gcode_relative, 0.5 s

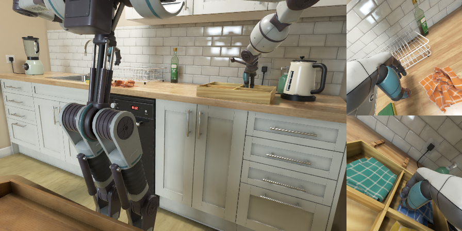R 763 -371 940, 1 -1 -100, 100 -2 1, 5, tips 21 42 154, 30 65 155, 6 70 155. L 660 594 1072, 0 1 -100, -100 0 0, 45, tips 22 -25 153, 30 -91 154, 5 -91 155. Base. Camera -654 -606 1128, 86 45 -25, 47 -88 3

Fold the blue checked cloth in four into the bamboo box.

T1 G91 G1 X-2.3 Y-0.2 Z0.2 A0.0 B0.0 C0.0 S0.0
T1 M100 (thumb) 1.6 17.0 -4.9
T1 M100 (index) -0.7 -7.8 -3.2
T1 M100 (middle) 0.7 -6.1 -2.1
T2 G91 G1 X0.0 Y0.0 Z0.0 A0.0 B0.0 C0.0 S45.7
